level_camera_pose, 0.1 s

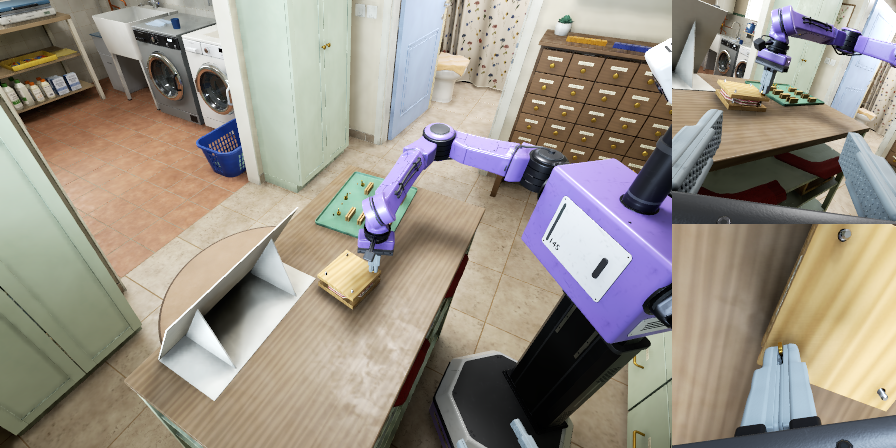R 103 792 694, 0 100 0, -99 0 11, 2. L 266 705 221, -27 -6 96, 96 -13 26, 94. Base. Camera 868, 0 67 74, 100 1 0
R526698423500600500401500511002 L566676305473494596596487526094 B500500500

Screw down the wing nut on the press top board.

R526698423500600500402500518000
